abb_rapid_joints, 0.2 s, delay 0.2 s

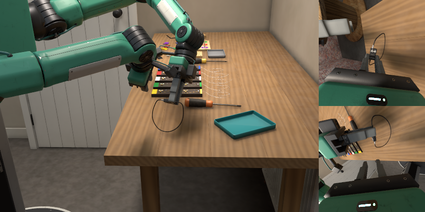R joints 87 -11 -87 67 -60 66 50, 467 322 172, -42 53 -74, 21 -73 -65, 27. L joints -46 106 29 107 134 -48 21, 528 374 115, 17 -60 -78, -20 75 -63, 17. Torso joints 625. Camera 1163 -373 541, -62 67 -41, 74 67 -4
T_ROB_R: MoveAbsJ [86.9,-11.4,-87.0,67.4,-59.9,65.7,49.9], vmax, fine, tool0;
T_ROB_R: g_MoveTo 27.1;
T_ROB_L: MoveAbsJ [-45.8,105.9,29.1,107.4,133.7,-48.4,20.9], vmax, fine, tool0;
T_ROB_L: g_MoveTo 17.5;
Set_torso [625.3];

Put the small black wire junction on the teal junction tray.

T_ROB_R: MoveAbsJ [97.6,-8.4,-87.5,72.6,-60.4,72.6,57.0], vmax, fine, tool0;
T_ROB_R: g_MoveTo 26.9;
T_ROB_L: MoveAbsJ [-44.1,124.3,25.5,97.0,124.1,-51.9,31.1], vmax, fine, tool0;
T_ROB_L: g_MoveTo 0.0;
